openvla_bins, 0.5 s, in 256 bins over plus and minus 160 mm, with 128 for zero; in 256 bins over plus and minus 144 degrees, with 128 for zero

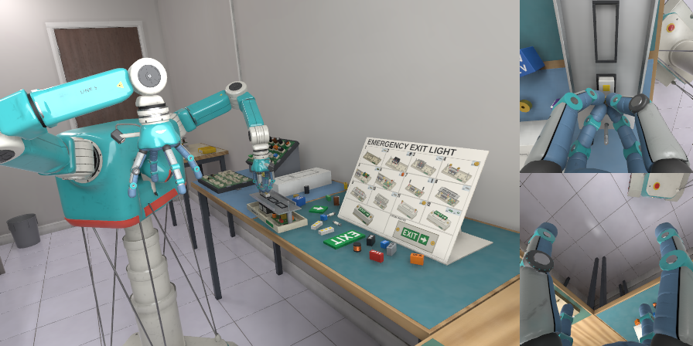R -194 20 721, 12 96 25, 79 -24 56, 126, tips 0 -73 123, 72 0 123, 0 72 123, -72 0 123. L 19 62 1349, 11 96 25, -38 27 -89, 3, tips 0 9 123, 12 0 123, 0 -8 124, -10 0 123. Base. Camera 486, -11 -96 -25

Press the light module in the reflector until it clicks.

128 128 128 128 128 128 255 128 128 128 128 128 128 128 128 128 128 128 128 129 135 129 128 128 128 0 128 124 127 123 128 126 128 133 126 133 128 126 128 128 128
